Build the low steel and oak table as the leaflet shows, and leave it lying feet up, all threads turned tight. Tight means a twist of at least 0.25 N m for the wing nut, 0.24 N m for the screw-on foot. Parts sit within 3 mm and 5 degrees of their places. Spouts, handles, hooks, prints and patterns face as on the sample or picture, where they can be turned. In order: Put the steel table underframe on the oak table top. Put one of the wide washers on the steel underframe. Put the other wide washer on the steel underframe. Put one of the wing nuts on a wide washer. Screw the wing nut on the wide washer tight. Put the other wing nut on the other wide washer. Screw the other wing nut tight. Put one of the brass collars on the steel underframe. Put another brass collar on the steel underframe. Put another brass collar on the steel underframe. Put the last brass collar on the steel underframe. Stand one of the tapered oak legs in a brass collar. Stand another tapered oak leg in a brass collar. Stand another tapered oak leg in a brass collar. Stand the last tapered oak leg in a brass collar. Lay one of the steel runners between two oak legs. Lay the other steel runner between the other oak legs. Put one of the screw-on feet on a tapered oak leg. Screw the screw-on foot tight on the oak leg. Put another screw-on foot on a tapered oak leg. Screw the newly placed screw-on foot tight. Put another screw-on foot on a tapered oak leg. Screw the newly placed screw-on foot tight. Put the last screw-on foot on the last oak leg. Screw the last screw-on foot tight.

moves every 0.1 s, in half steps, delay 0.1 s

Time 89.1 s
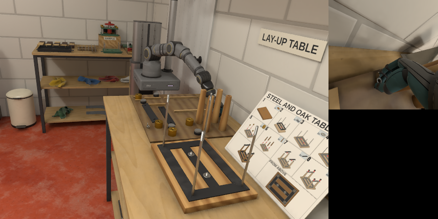C524 R584637556500600500573500432009t513525604i520548606m505546605e523566635

Rm500497499
Rt501508498i499495498
hold
hold
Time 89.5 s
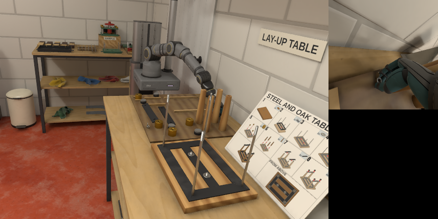C524 R584637556500600500573500432009t512526605i520548606m505546605e523566635

R500482500
R500462500t501509497m500496498
R507436501500498500500
R509418505500494500500i499494498
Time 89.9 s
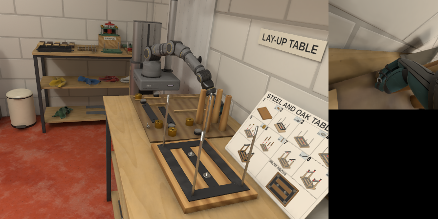C524 R584633556500600500573500432008t512526604i520548606m505546605e523564636

R493398512500486500500
R466382519500480500500
R440374525500476500500t501510498
R429372529500474500500
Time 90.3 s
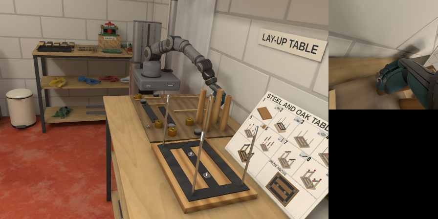C524 R581616558500600500579500439008t512526604i520548606m506546605e519555638

R422372531500472500500t501511497i498493498m499495498
R419372531502470501500
R417374530502470501500
R416374529503470500500
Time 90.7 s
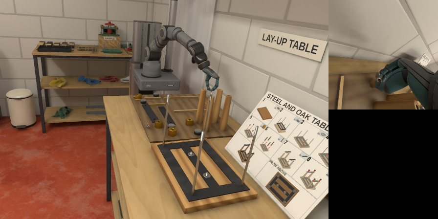C524 R569596563500600499587500451008t512526604i520548606m505545605e509543642

R413376529503470500500
R413378529500468500500
R410382529500464500500
R412392527500462500500
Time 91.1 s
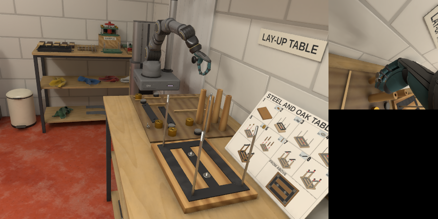C524 R556577567500600499594500467008t512527604i520548606m505545605e502537646

R417416521502458501500
R429448513502458501500
R451486506503464500500
R472512500501472498500
